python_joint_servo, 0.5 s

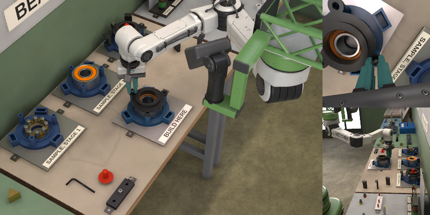R joints 47 86 -95 114 84 -87 119, 831 15 81, 0 0 -100, 79 61 0, 12. Torso joints 405. Base. Camera 91 1066 1364, 35 -59 -73, -86 -51 0
arm.servo_j([0.826, 1.496, -1.659, 1.989, 1.465, -1.525, 2.080])
arm.gripper.move(0.012)
torso.move(0.405)
base.move(0.000, 0.000, 0.000)

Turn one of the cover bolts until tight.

arm.servo_j([0.829, 1.472, -1.641, 1.991, 1.447, -1.549, 2.853])
arm.gripper.move(0.027)
